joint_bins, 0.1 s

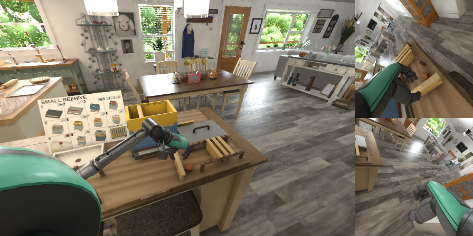R joints 64 101 -31 117 97 -82 22, 366 -405 1350, 0 0 -100, 100 -1 0, 34, tips 15 22 124, 21 72 125, 4 72 125, -13 72 122, -27 74 109. L joints 7 46 -8 112 53 -68 -24, 458 271 1020, 11 13 -99, -74 67 0, 32, tips 15 -23 124, 24 -70 126, 6 -70 125, -10 -40 66, -22 -40 59. Torso joints 422. Base. Head 31 32. Camera 79 47 1503, 72 44 -53, 52 -85 0

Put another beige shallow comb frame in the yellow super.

128 128 128 128 128 128 128 91 128 128 128 128 128 128 128 128 128 128 128 128 128 128 128 128 128 128 127 128 129 128 86 128 128 128 128 128 128 128 128 128 128 128 128 128 128 128 128 128 128 128 128 128
